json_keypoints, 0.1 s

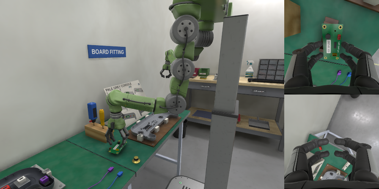R 508 -607 279, 21 -7 -98, -88 -45 -15, 12, tips 18 -14 131, 18 14 130, -18 14 130, -18 -14 130. L 373 349 51, 0 0 -100, -97 -22 0, 49, tips 18 33 146, 18 -32 147, -18 -32 147, -18 32 147. Base. Camera -146 925 519, 51 -82 -25, -85 -52 -1
{"right": {"points": [483.1, -598.5, 395.8, 521.8, -600.1, 281.2, 494.0, -614.1, 276.3], "thumb": [18.4, -13.6, 130.9], "index": [18.4, 14.0, 130.4], "middle": [-18.4, 14.0, 130.4], "ring": [-18.4, -14.0, 130.4]}, "left": {"points": [373.6, 348.8, 171.1, 339.6, 341.0, 51.2, 406.9, 356.5, 51.0], "thumb": [18.4, 32.8, 146.5], "index": [18.4, -32.3, 146.7], "middle": [-18.4, -32.2, 146.7], "ring": [-18.4, 32.3, 146.7]}, "base": [0.0, 0.0, 0.000]}

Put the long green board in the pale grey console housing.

{"right": {"points": [483.4, -598.5, 395.8, 521.8, -600.1, 281.1, 494.2, -614.0, 276.3], "thumb": [18.4, -13.5, 130.9], "index": [18.4, 14.3, 130.6], "middle": [-18.4, 14.3, 130.6], "ring": [-18.4, -14.3, 130.6]}, "left": {"points": [373.5, 348.1, 157.9, 339.7, 340.5, 38.0, 406.8, 355.8, 37.8], "index": [18.4, -32.6, 146.7], "middle": [-18.4, -32.6, 146.7], "ring": [-18.4, 32.6, 146.7]}, "base": [0.1, 0.0, 0.000]}
